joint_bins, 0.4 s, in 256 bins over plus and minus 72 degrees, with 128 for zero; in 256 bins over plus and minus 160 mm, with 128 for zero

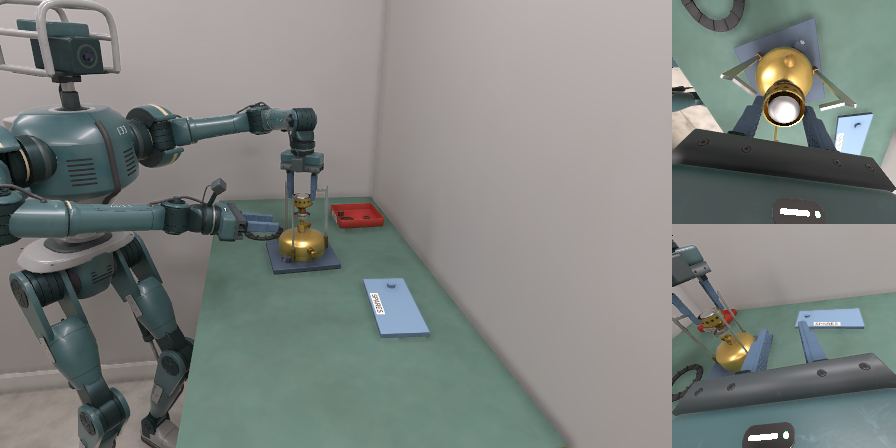R joints 89 25 -103 98 -3 -19 -85, 561 97 203, 58 79 -20, 81 -59 0, 40. L joints 101 56 -91 89 -84 98 137, 495 329 195, 0 0 -100, 97 25 0, 54. Torso joints 405. Base. Camera 1136 -637 590, -44 81 -38, 87 49 4

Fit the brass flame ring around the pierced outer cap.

128 128 128 128 128 128 128 92 128 128 128 128 128 128 128 151 128 128 128 128
